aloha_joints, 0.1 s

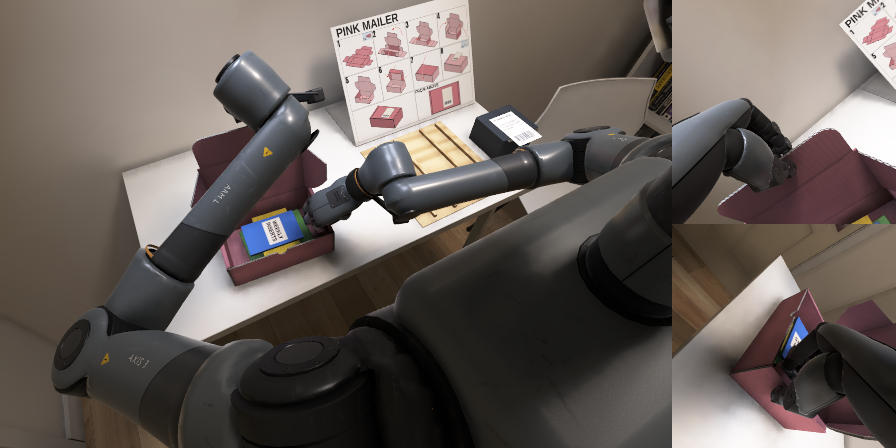R joints 36 46 -67 121 32 -48 -8, 474 19 845, 38 -3 -92, 10 99 1, 4, tips 16 36 124, 24 55 125, 6 56 124, -13 56 122. L joints 42 45 -40 124 27 -86 56, 586 91 1055, 19 -2 -98, -97 12 -20, 0, tips 17 -39 123, 24 -53 124, 6 -53 124, -13 -40 62. Torso joints 661. Base. Camera 42 225 1501, 52 -28 -81, -48 -88 0
[0.733, 0.789, -0.690, 2.167, 0.463, -1.507, 0.983, 0.00, 0.017, -0.039, 0.123, 0.024, -0.053, 0.124, 0.006, -0.053, 0.124, -0.013, -0.040, 0.062, 0.623, 0.801, -1.166, 2.116, 0.563, -0.845, -0.140, 0.04, 0.016, 0.036, 0.124, 0.024, 0.055, 0.125, 0.006, 0.056, 0.124, -0.013, 0.056, 0.122, 0.661, 0.000, 0.000, 0.000]

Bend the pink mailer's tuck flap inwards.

[0.623, 0.828, -0.719, 2.255, 0.254, -1.397, 1.045, 0.00, 0.019, -0.055, 0.117, 0.023, -0.045, 0.121, 0.006, -0.046, 0.121, -0.013, -0.040, 0.059, 0.622, 0.801, -1.165, 2.115, 0.559, -0.846, -0.137, 0.00, 0.021, 0.068, 0.109, 0.022, 0.036, 0.116, 0.006, 0.048, 0.120, -0.012, 0.049, 0.119, 0.661, 0.000, 0.000, 0.000]
